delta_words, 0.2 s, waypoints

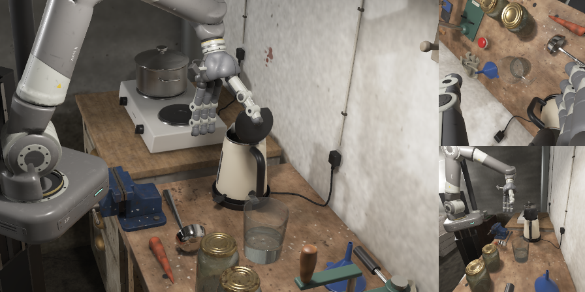R 56 734 1416, 23 85 -47, -70 48 53, 152, tips 0 -92 176, 30 90 178, 0 90 178, -30 90 178. Camera 1102, 2 49 87, 100 -5 0

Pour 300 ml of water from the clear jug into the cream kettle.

R right 9 down 14 near 6 tipnear 4 ccw 8 tipleft 2t500500500i500500500
